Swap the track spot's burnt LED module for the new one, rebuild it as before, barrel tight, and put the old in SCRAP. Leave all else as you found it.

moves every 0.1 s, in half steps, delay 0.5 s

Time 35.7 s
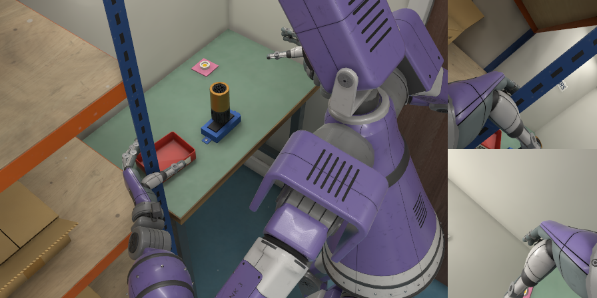C550 R534729540410513542542496591096t515488623i521606624m504606625r487607622e636718473 L458716428547503588588508453096t515512623i521394624m504394625r487393622e485702308

hold
L494500491
L484500477
L473500466
L467500459
L468500454
L474500453
L485500448
L498500445
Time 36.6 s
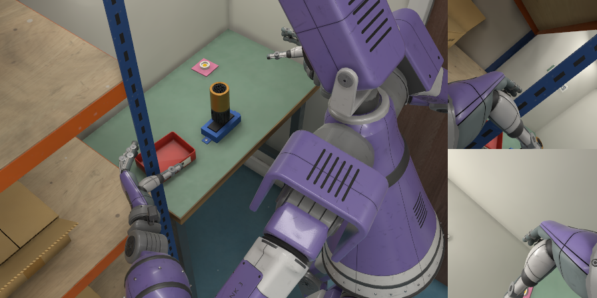C550 R534729540410513542542496591096t515488623i521606624m504606625r487607622e636718473 L456716425547503588588508453096t515512623i521394624m504394625r487393622e485700307

L515500438
L535500434
L553500431
L569500429
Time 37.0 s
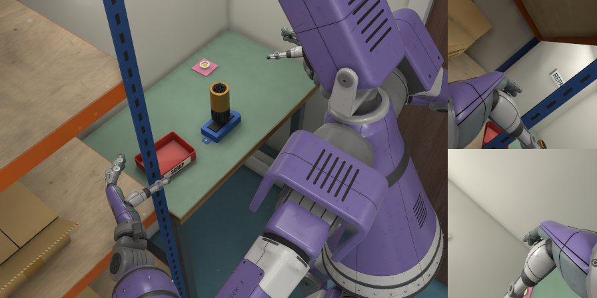C550 R534729540410513542542496591096t515488623i521606624m504606625r487607622e636718473 L450716415547503588588508453096t515512623i521394624m504394625r487393622e485693304

L576500432
L578500433
L578500433
L575500438
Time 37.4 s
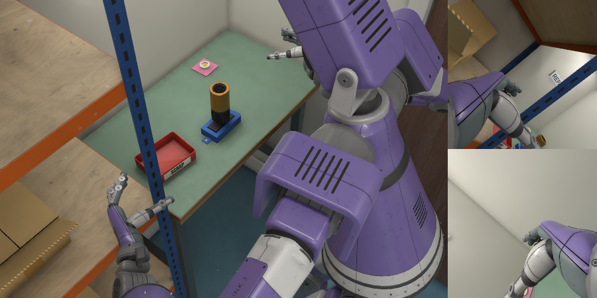C550 R534729540410513542542496591096t515488623i521606624m504606625r487607622e636718473 L454716402547503588588508453096t515512623i521394624m504394625r487393622e487681299

L563500447
L546500462
L528500479
L512500491
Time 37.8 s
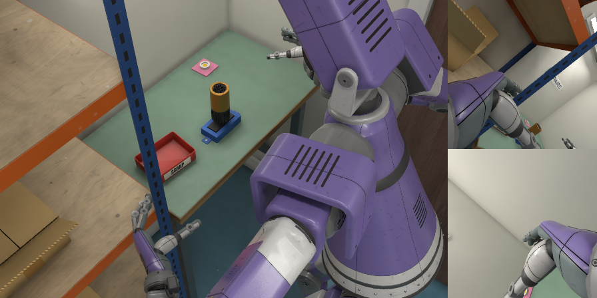C550 R534729540410513542542496591096t515488623i521606624m504606625r487607622e636718473 L470716387546503588588508453096t515512623i521394624m504394625r487393622e487660298

hold
hold
hold
R500510500 L500508502
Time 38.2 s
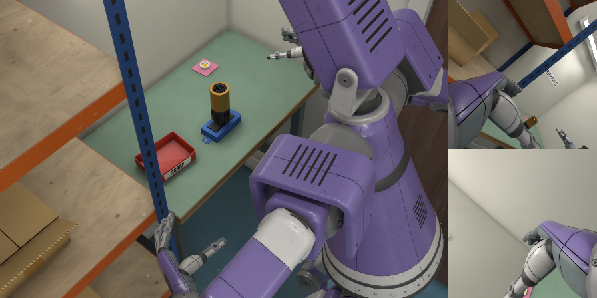C550 R534729540410513542542496591096t515488623i521606624m504606625r487607622e636718473 L481716377547503588588508453096t515512623i521394624m504394625r487393622e488652300

R502528500500500498500e499514496 L500526502500500498500e491520504
R502546500497500497500e499528494 L500544500497500497500e479534516
R502556500e496540493 L500554500e470544522
R500550500e494544491 L500550500e473546517
R500544500e496542493 L500546500e479544516
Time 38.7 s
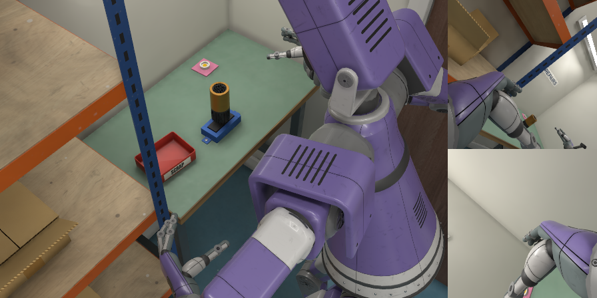C550 R534729540410513542542496591096t515488623i521606624m504606625r487607622e636718473 L482716377547503588588508453096t515512623i521394624m504394625r487393622e488652300

R498534500502500501500e497540497 L500538500502500501500e481538515
R498528500e498538499 L500530500e482532517
R498512500503500503500e500528500 L500516500502500501500e487516516
L500504500
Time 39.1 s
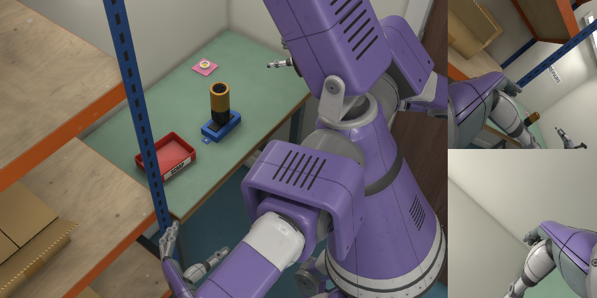C550 R534738539410515542541496591096t515488623i521606624m504606625r487607622e635723472 L482724377547503588588505453096t515512623i521394624m504394625r487393622e484658302

R500498500500500502500 L500498500500500502500
R500500500
hold
hold
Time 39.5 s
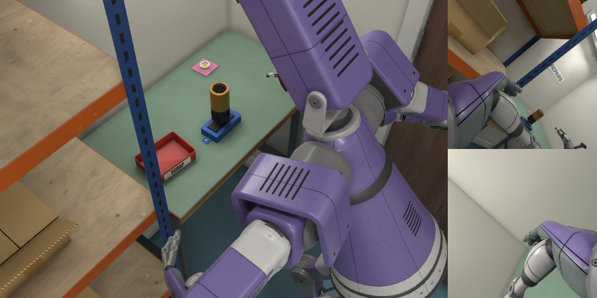C550 R534746540410514542542496591096t515488623i521606624m504606625r487607622e634732471 L482733377547503588588507453096t515512623i521394624m504394625r487393622e480667306

B504501500
B515505500
B528509500
B533510500
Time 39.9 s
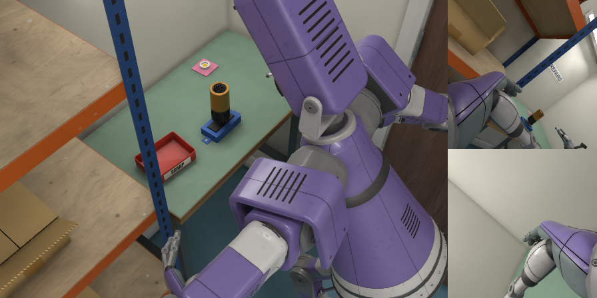C550 R534746540410513542542496591096t515488623i521606624m504606625r487607622e635733471 L482734377547503588588508453096t515512623i521394624m504394625r487393622e479667307

B525508500
hold
hold
hold
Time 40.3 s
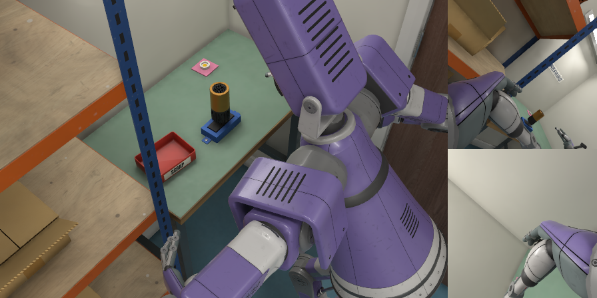C550 R533746540410512542542496591096t515488623i521606624m504606625r487607622e632733472 L481733377547503588588508453096t515512623i521394624m504394625r487393622e477667307

hold
hold
hold
hold
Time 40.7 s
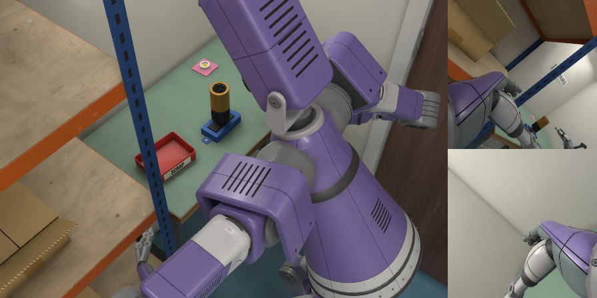C550 R520747543410513542542496591096t515488623i521606624m504606625r487607622e622733474 L468734380547503588588507453096t515512623i521394624m504394625r487393622e466667310

hold
hold
hold
R496498499500498500500
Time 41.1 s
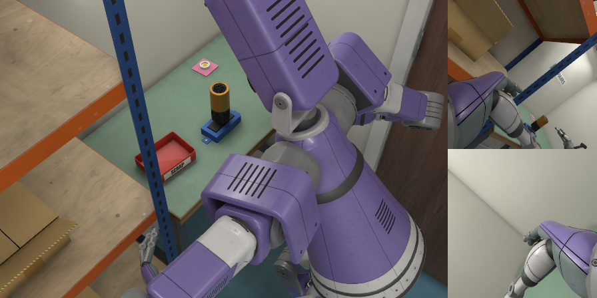C550 R522746542410513542542496591096t515488623i521606624m504606625r487607622e622733474 L470734380547503588588508453096t515512623i521394624m504394625r487393622e467667309

R478488493504492501500
R451474485509482504500
R425460473516470506500
R403446458522460507500
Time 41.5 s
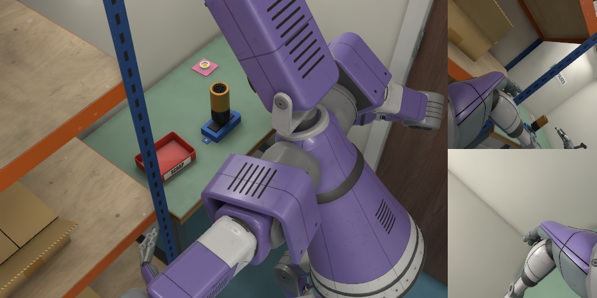C550 R522746542410513542542496591096t515488623i521606624m504606625r487607622e622733474 L470734380547503588588508453096t515512623i521394624m504394625r487393622e467667309

R386434442528450505500e462500571
R380426425534442504500e455488585
R379420405542436502500e449480591
R392426389547434497500e444470590
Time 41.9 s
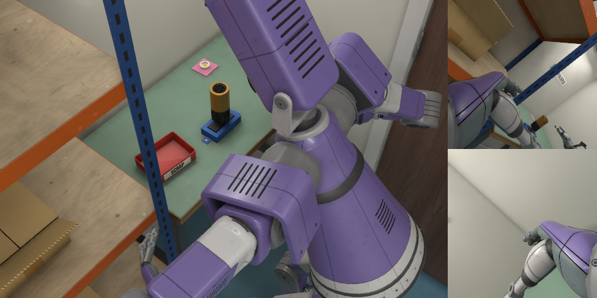C550 R517744541408511537536494593096t515488623i521606624m504606625r487607622e621734476 L470734380547503588588508453096t515512623i521394624m504394625r487393622e467667309

R407436377555430490500e443456593
R426452376562430484500e444440590
R451476388566438477500e450424581
R473498408571446472500e458408570
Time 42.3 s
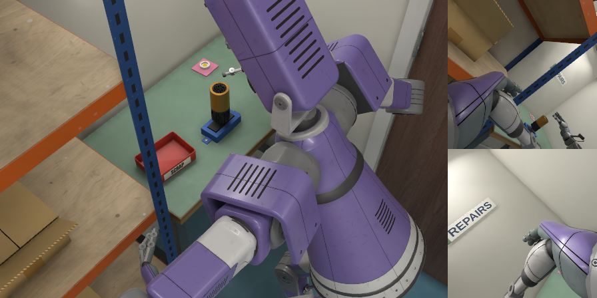C550 R494730528400503505504476597096t515488623i521606624m504606625r487607622e613734490 L470734380547503588588508453096t515512623i521394624m504394625r487393622e467667309

R490520436574454467500e467402558
R505534472577464462500e476398543
R520540507576474458500e488392526
R530536538572486459500e503398514
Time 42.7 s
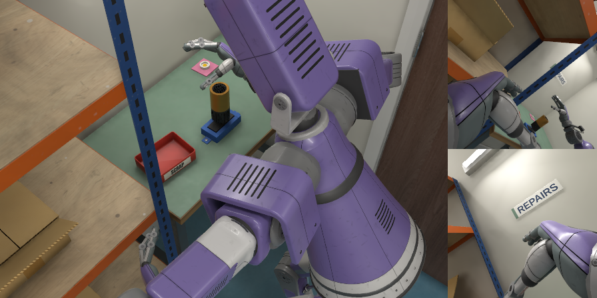C550 R475718502409515461459444572096t515488623i521606624m504606625r487607622e601726509 L470734380547503588588508453096t515512623i521394624m504394625r487393622e467667310

R538530563567496463500e511404501 Le497500503
R545520581562506466500e516412490
R547508589554512470500e525424483
R549502587547514472500e522436480
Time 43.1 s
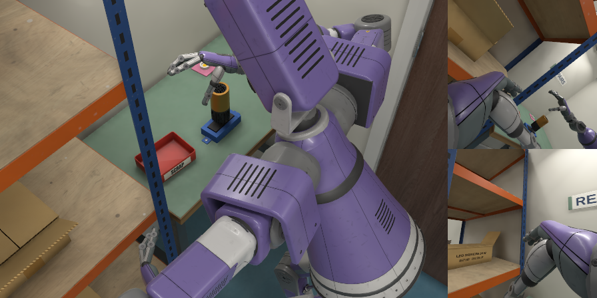C550 R473724488437564456425434512096t515488623i521606624m504606625r487607622e594700523 L470734380547503588588508453096t515512623i521394624m504394625r487393622e467667309

R546494577537514476500e522452480
R538492563529512483500e520466483
R527490543520510489500e513476486
R517496525511506493500e508488492
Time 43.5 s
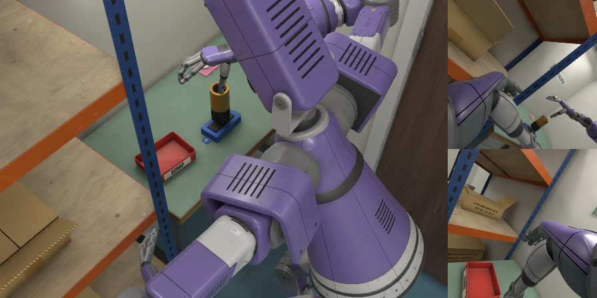C550 R481730501456589488412454487096t515488623i521606624m504606625r487607622e596685522 L470734380547503588588508453096t515512623i521394624m504394625r487393622e467667310

hold
hold
hold
hold
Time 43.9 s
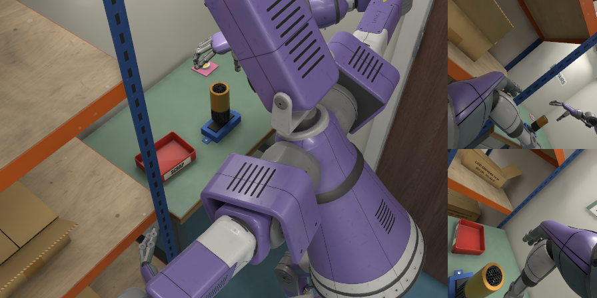C550 R491729518471594517405474485096t515488623i521606624m504606625r487607622e600674518 L470734380547503588588508453096t515512623i521394624m504394625r487393622e467667310

R500500500r500498500
Ri501500500m501500500r500475500
Ri502500500m502500500r501445484
Ri502500500r502442459
Rr502463447
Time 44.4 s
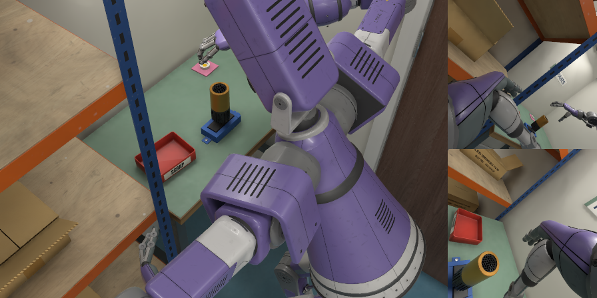C550 R493729522475594523403477487096t515488623i521606624m504606625r487607622e601673517 L470734380547503588588508453096t515512623i521394624m504394625r487393622e467667310

Rr501490465
Rr501499485
Rr501500495
R500500498500502500500t500503501i500494501m500497500
R497504497498506499500t500509501i500488501m500491500
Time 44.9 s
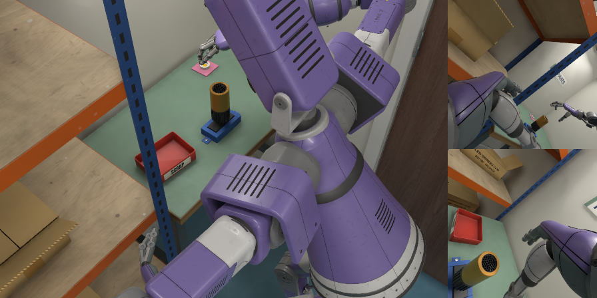C550 R493729522475594522403477487096t515488623i523605624m506606625r488552604e601673517 L470734380547503588588508453096t515512623i521394624m504394625r487393622e467667310

R497510495493514496500t500512501i501488501m500488500
R494516491487522491500t500508500i501495500m500489500
R493518489483528490500t500504500i500497500m500495500
R491520488483532488500t500504500
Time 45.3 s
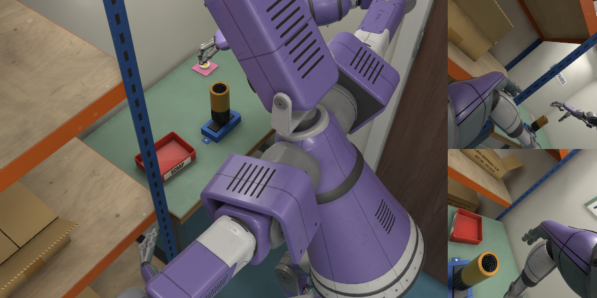C550 R493729522475594522404477487096t515488623i523606624m506606625r490541568e601673517 L470734380547503588588508453096t515512623i521394624m504394625r487393622e467667310

R491522488483534488500t500512501i499494500m500495500r500500498
R491522488481534488500t500504500i500499500m500498500r499500500
R493522487481532488500t500498500i500501500
R493520487483530488500r500500501
